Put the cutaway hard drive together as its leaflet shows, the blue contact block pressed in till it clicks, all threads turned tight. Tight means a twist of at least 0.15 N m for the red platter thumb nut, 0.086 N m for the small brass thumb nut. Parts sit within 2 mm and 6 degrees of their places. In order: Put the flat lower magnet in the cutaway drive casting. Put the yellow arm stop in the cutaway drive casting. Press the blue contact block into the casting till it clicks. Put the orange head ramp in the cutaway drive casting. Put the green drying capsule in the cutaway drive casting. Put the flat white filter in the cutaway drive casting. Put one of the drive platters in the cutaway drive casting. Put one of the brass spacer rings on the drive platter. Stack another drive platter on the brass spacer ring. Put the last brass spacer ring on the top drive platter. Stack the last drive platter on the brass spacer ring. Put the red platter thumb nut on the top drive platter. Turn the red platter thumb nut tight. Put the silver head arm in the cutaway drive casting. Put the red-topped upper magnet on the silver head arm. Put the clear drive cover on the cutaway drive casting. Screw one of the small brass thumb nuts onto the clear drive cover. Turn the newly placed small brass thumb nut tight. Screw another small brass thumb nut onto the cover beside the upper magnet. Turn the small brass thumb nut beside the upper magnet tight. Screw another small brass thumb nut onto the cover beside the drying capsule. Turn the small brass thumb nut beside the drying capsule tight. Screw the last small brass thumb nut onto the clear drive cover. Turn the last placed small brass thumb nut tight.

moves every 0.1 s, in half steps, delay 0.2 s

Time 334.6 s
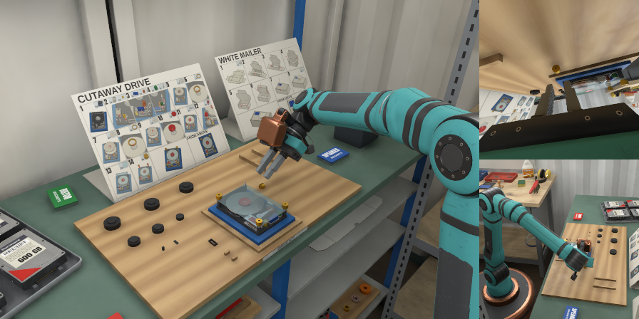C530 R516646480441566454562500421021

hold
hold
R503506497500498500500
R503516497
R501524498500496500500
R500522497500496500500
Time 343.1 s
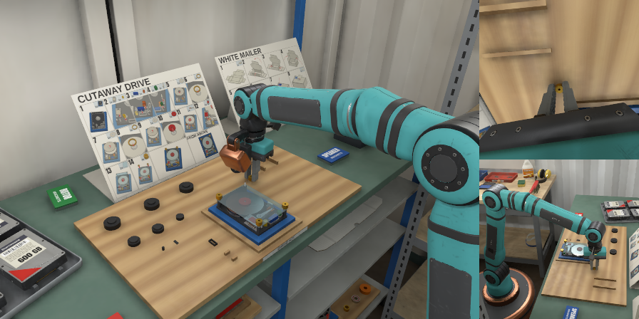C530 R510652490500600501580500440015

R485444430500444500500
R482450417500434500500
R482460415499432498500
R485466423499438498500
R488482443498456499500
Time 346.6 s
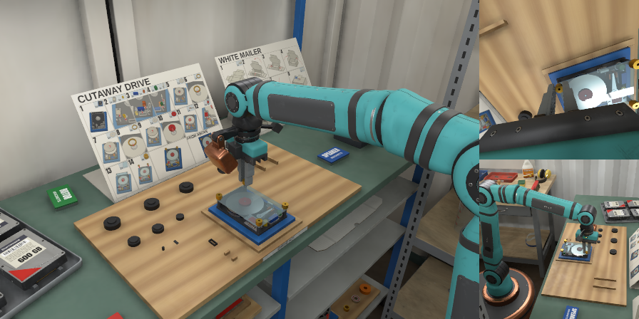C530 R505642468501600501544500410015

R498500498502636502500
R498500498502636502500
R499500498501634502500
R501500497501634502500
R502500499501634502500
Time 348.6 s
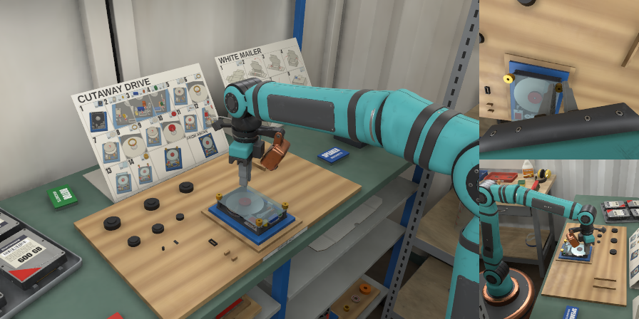C530 R505643468501600501549499587014

hold
hold
R502498499500500500510
R502498499500500500507
hold
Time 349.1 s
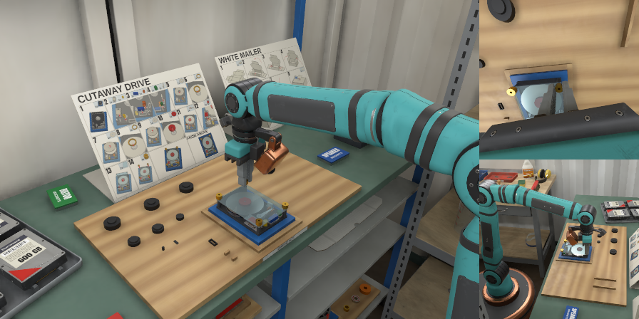C530 R505643468500600501562499579014

hold
R500498497500498500500
R500498497500484500500
R500498497500464500500
R502498499500428500500
R502498499499396498500
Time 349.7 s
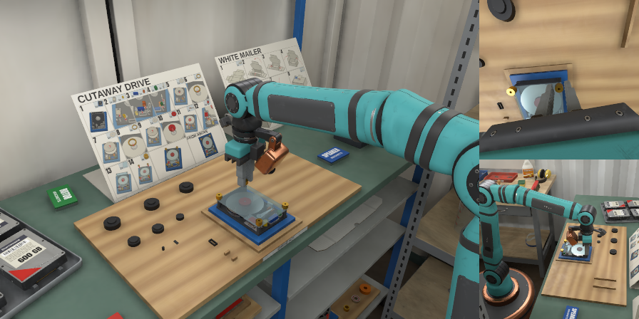C530 R505643468500600501557499582021

R501498497499374498500
R499498498499368498500
R500496498500366500500
R502496498500366500500
R501498498500366500500
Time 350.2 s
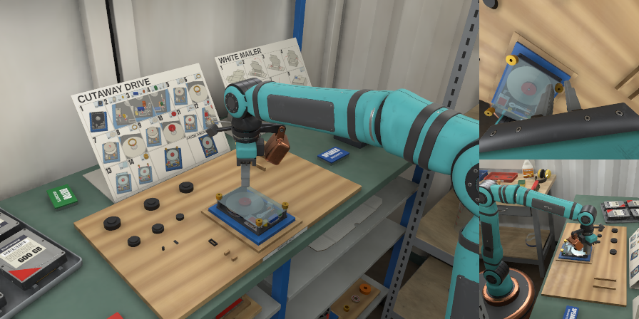C530 R505643468501600500477500597021

R502498497501368498500
R500498497501368499500
R501496497500366500500
R501498497500366500500
R502498500500366500500
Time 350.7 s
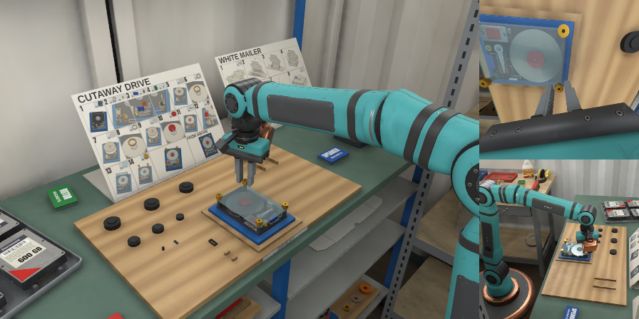C530 R505643468501600501404501529021

R502498498500368500500
R500496498500368500500
R501498498498366499500
R501498498498366499500
R502498499499366498500
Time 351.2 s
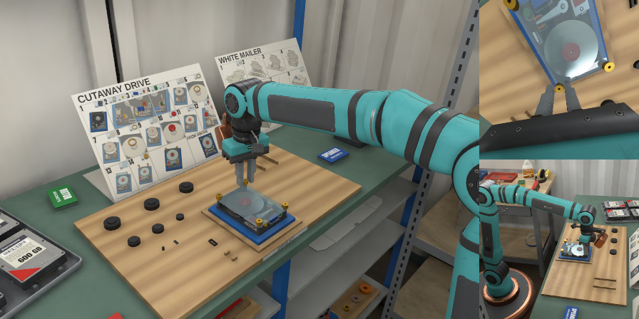C530 R505643468500600501427501432021

R501496497500368500500
R501496498500368500500
R502498498500366500500
R500498498500366498500
R501498498499366497500
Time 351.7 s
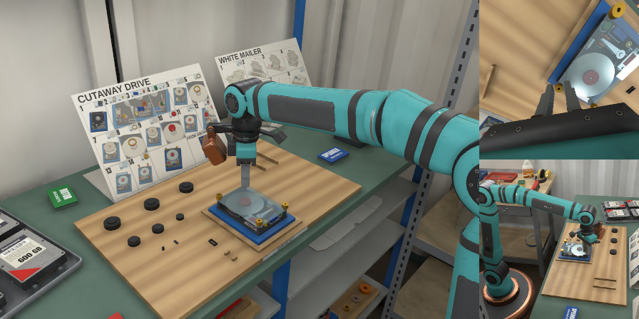C530 R505643468500600501522501402021

R501496498498368499500
R501498499499368499500
R502498499500374500500
R501498497499386498500
R500498498500426498500
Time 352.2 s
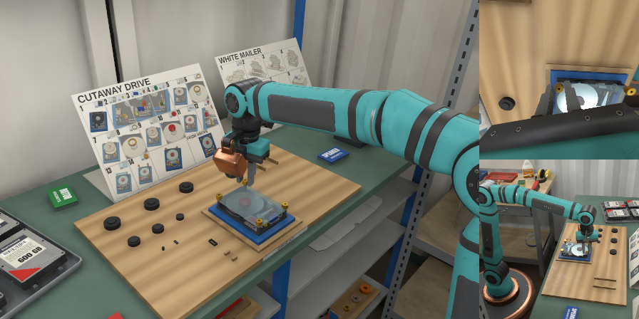C530 R505643468500600501595500470021

R500498498500464498500
hold
R502496498500500500494
hold
R500498498500500500495
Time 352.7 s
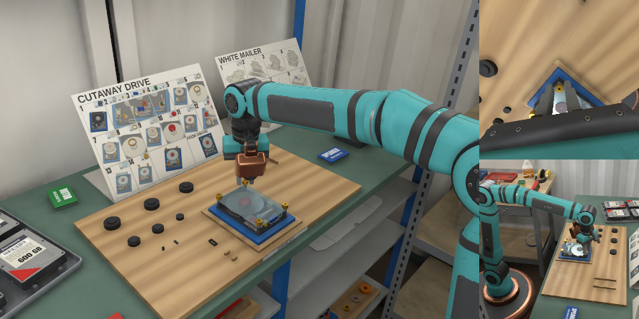C530 R505643468501600501599499513020

R500498498
R500498498500508500495
R500498498500546502500
R500498498502590502500
R500498498502620502500
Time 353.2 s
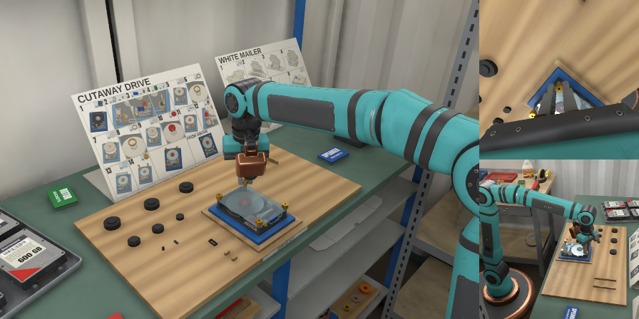C530 R505643468501600501600499510014

R502498498502630502500
R501498497501632502500
R502498499501632502500
R501498499501632501500
R501498498502632501500
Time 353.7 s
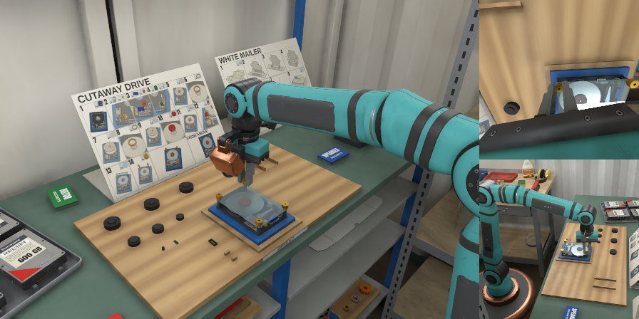C530 R505643468501600501567500426014

R501498498501632503500
R500498498502632502500
R500498498502632502500
R502498498502632500500
R501498497503630501500
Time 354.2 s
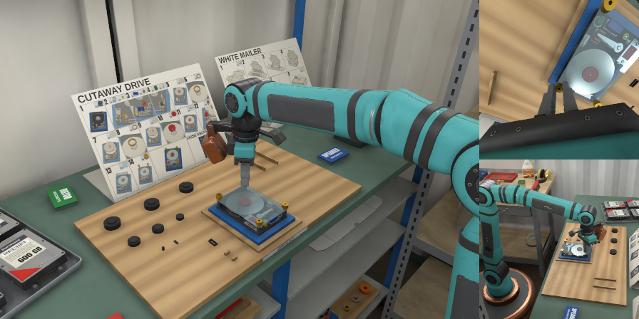C530 R505643468500600500461500408014

R502498499503630500500
R501498499503632500500
R501498498500632500500
R501498498502632501500
R500498498502632500500
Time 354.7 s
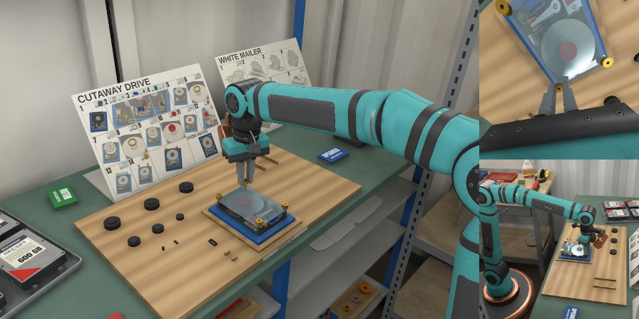C530 R505643468500600501403500476014

R500498498502632500500
R501498498501632502500
R501498497501632502500
R502498499501632502500
R501498498500632500500
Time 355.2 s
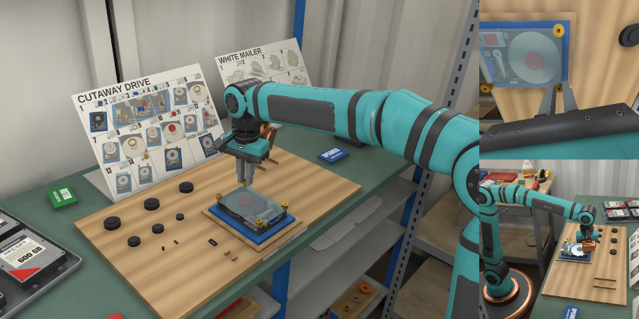C530 R505643468500600501429499571014

R501496498499630502500
R501496498499630502500
R500496498500626502500
R500496498500602500500
R501496497500570500500
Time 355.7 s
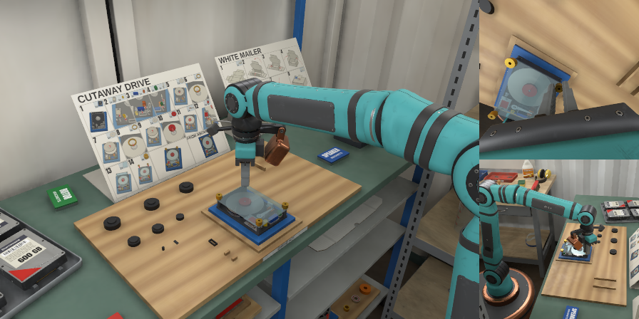C530 R505643468500600501524499597014

R501496497501536502500
hold
hold
R502496499500500500500
hold
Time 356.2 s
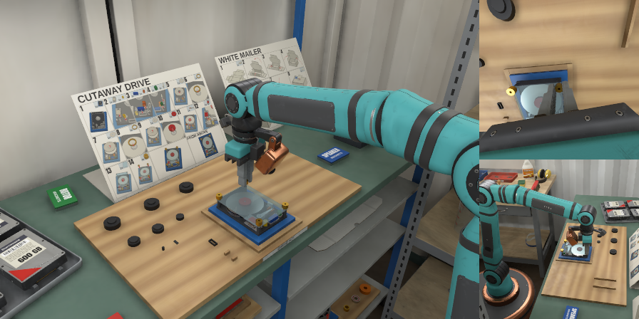C530 R505643468500600501561499579014

R502496499500500500510
R502496499500500500507
hold
R500498497
R500500497500498500500
R500500497500484500500
R500498497502464499500
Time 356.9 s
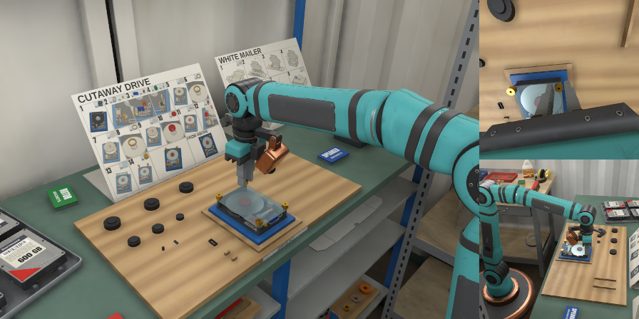C530 R505643468500600501561499579021

R502498499502428499500
R501498497500396500500
R502498499499374498500
R499498498499368498500
R500498498500368498500
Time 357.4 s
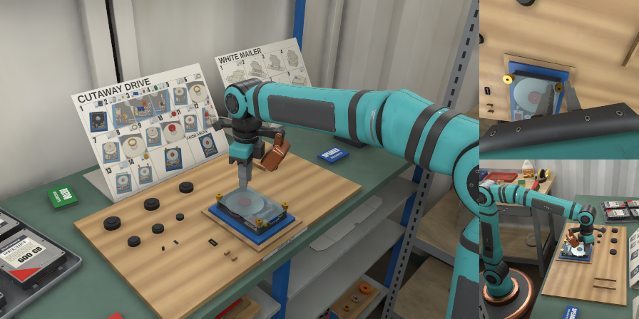C530 R505643468500600501517499598021

R500498498500368500500
R501496498500366500500
R501496498500366500500
R501498499501366499500
R502498499500368500500
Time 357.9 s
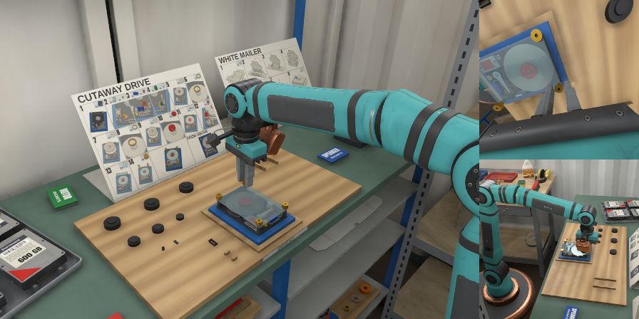C530 R505643468500600501424500565021

R501498497500366500500
R502496498500366500500
R502498498500366498500
R500498498500368498500
R501498498500368500500
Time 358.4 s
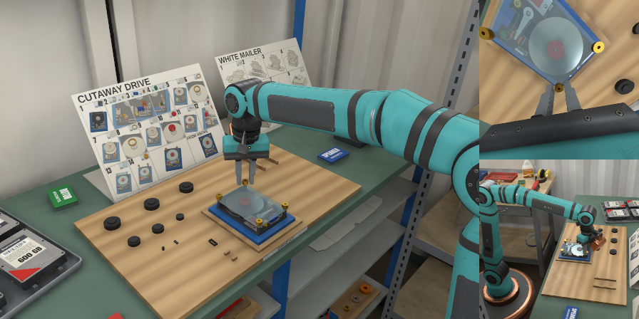C530 R505643468500600501406501467021

R501498498500368500500
R503496497499366498500
R501496497499366498500
R499498498499366498500
R500498498498366500500
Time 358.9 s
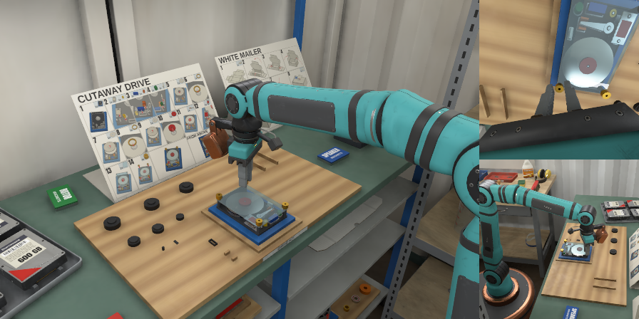C530 R505643468501600501481501402021

R500498498498368500500
R501496498498368499500
R501498498501368498500
R501498499501368499500
R502498499499374498500
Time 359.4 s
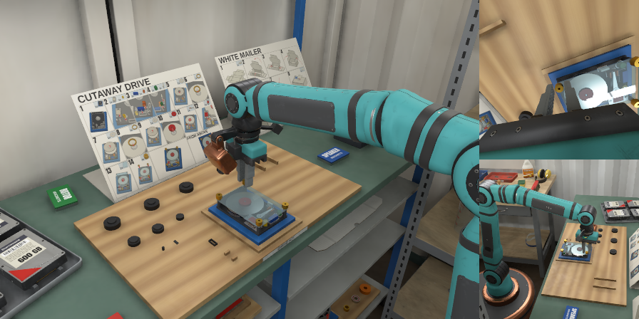C530 R505643468500600501575500434021

R501496497499386498500
R502498498500424498500
R500498498500464500500
hold
R500498498500500500494
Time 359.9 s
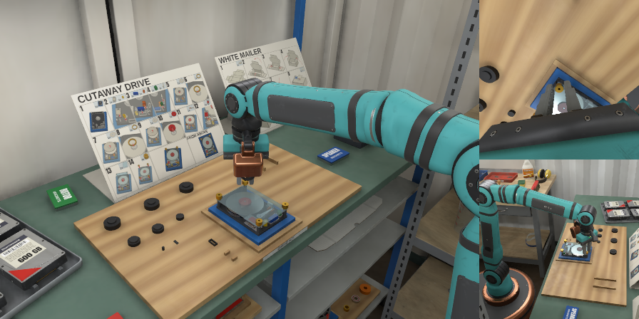C530 R505643468500600501599499512021

hold
R502498498500500500494
R500496498500500500495
hold
R500496498500500500495
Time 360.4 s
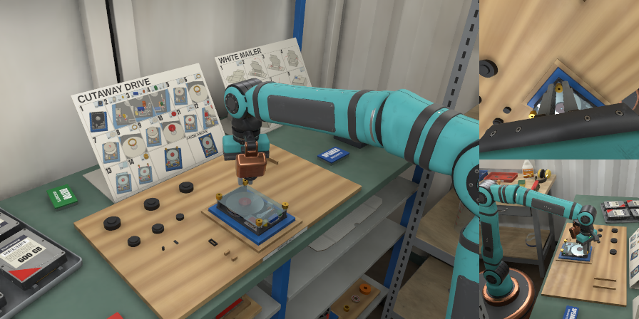C530 R505643468500600501599499513014

R500496498500508500500
R500496498500546500500
R500496498502590500500
R500496498502620502500
R502496498502630502500
R501496497501632502500
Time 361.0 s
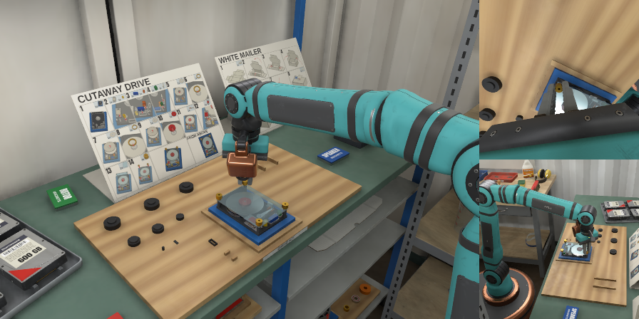C530 R505643468501600501595499469014

R502496499501632502500
R501496499501632501500
R501496498502632501500
R501496498501632503500
R500496498502632502500
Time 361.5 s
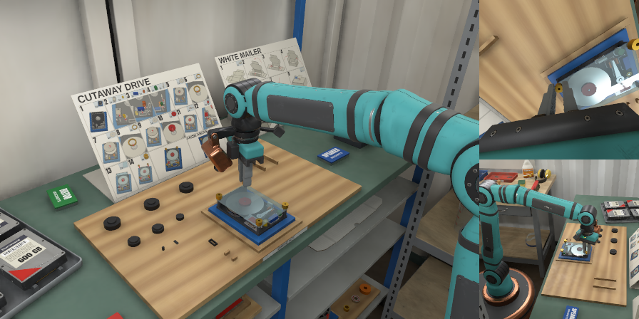C530 R505643468501600500522500402014

R500496498502632502500
R502496498502632502500
R501496497503630501500
R502496499503630500500
R501496499501632499500
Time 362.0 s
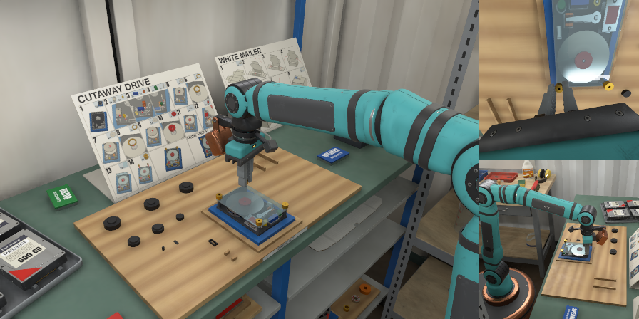C530 R505643468500600501428500431014

R501496498500632500500
R501496498502632501500
R500496498502632500500
R502496498502632500500
R501496498500632500500
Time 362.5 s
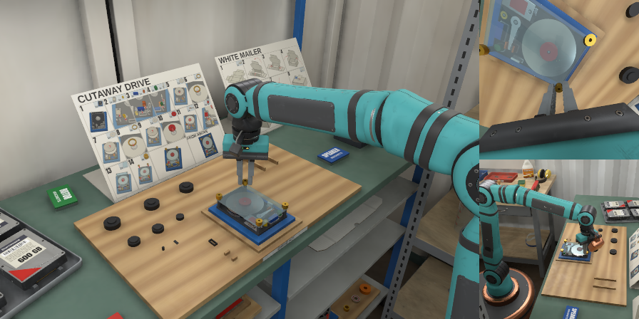C530 R505643468500600501404500526014

R501496497501632502500
R502496499501632502500
R501496498502632501500
R501496498500630500500
R501496498499632502500
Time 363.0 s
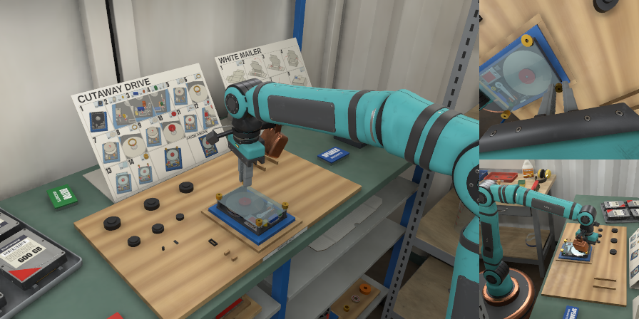C530 R505643468500600501473499596014

R500496498500626502500
R500496498500602502500
R501496497500570500500
R501496497500536500500
hold
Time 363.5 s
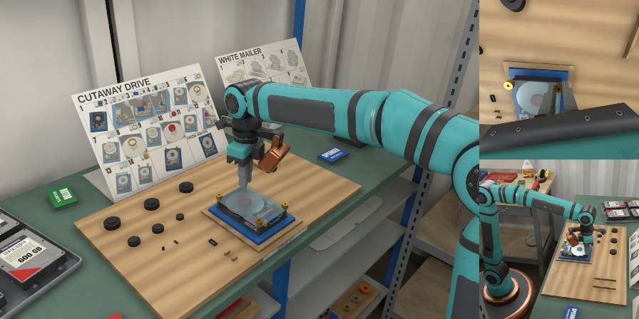C530 R505643468501600501556499583014

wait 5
R502494499
hold
hold
R500494497500500500510
R500494497500500500507
hold
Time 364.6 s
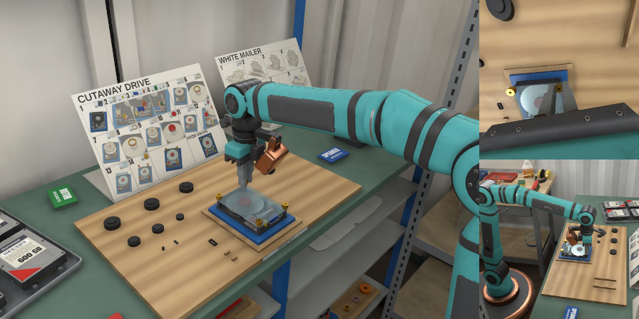C530 R505643468501600501561499579020

hold
R502500499500492500500
R502500499500478500500
R502500499500448500500
R500498497500412500500
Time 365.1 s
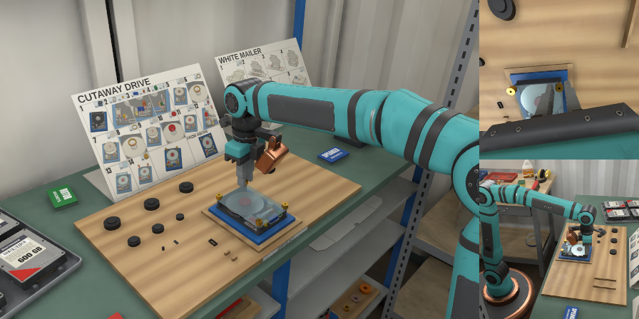C530 R505643468501600501557499582021

R501498497500382500500
R501496497500370500500
R502498498500366500500
R500498498500366498500
R500498498500366498500
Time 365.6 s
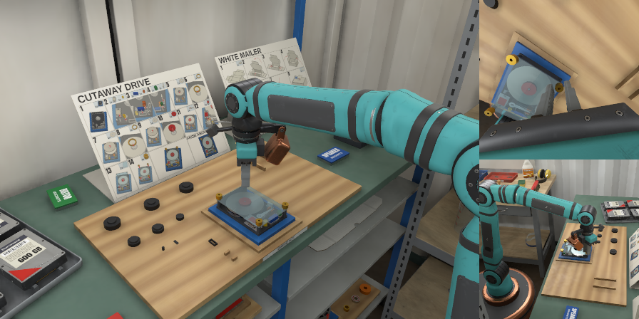C530 R505643468500600501477500597021

R501496498501366498500
R501496498500368500500
R502498499500368500500
R501498497500368500500
R501498498500366500500
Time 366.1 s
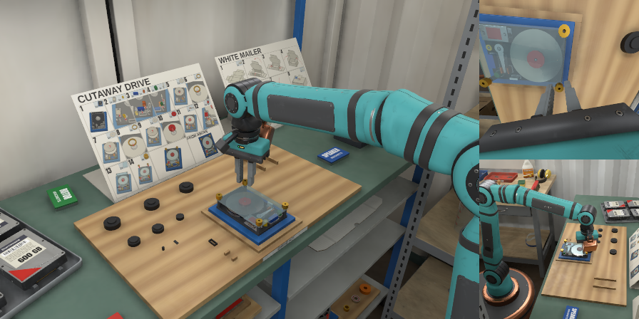C530 R505643468501600501404500529021

R502496498500366500500
R502498498500366500500
R501498498500366500500
R501498498498366499500
R501496499499368499500
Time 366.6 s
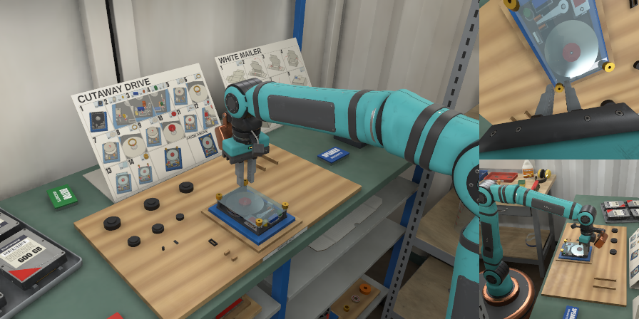C530 R505643468500600501427501431021

R502498499499368498500
R501498497500368500500
R500498498500366500500
R500496498500366500500
R500496498500366498500
